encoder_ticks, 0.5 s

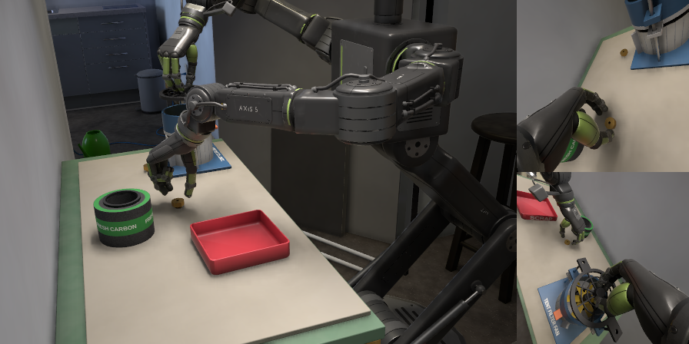R joints 128 51 -110 109 101 -58 23, 477 -152 203, 0 0 -100, 82 58 0, 15, tips 15 32 124, 23 61 125, 6 61 125, -10 40 59, -21 39 54. L joints 92 40 -94 94 85 -50 11, 551 102 50, 0 -1 -100, -71 70 0, 36, tips 15 -21 124, 24 -72 125, 6 -72 125, -10 -40 66, -21 -40 59. Torso joints 334. Base. Camera 672 1103 486, -26 -89 -38, -95 30 -4
3501,2625,800,3288,3202,1390,2312,15,15,32,124,23,61,125,6,61,125,-10,40,59,-21,39,54,3097,2508,975,3114,3018,1477,2174,36,15,-21,124,24,-72,125,6,-72,125,-10,-40,66,-21,-40,59,334,0,0,2048

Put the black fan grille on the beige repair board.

3502,2623,802,3285,3205,1388,2311,0,17,52,117,22,52,122,5,51,121,-10,42,57,-21,40,52,3097,2508,975,3114,3018,1477,2174,57,15,-7,125,24,-90,124,6,-82,125,-10,-39,71,-21,-39,60,334,0,0,2048
